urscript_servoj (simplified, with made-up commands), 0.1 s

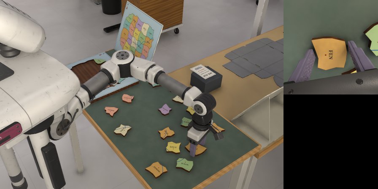R joints -6 99 94 98 82 85 -4, 623 -357 18, 0 1 -100, -100 -5 0, 63. Torso joints 576. Base. Camera -172 -760 973, 59 51 -62, 65 -76 -1
servoj([-0.1013, 1.7220, 1.6405, 1.7129, 1.4325, 1.4880, -0.0759])
rq_move(109)
set_torso([0.576])
set_base([0.000, 0.000, 0.0000])

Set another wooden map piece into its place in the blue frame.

servoj([-0.1010, 1.7191, 1.6438, 1.7127, 1.4355, 1.4850, -0.0761])
rq_move(151)
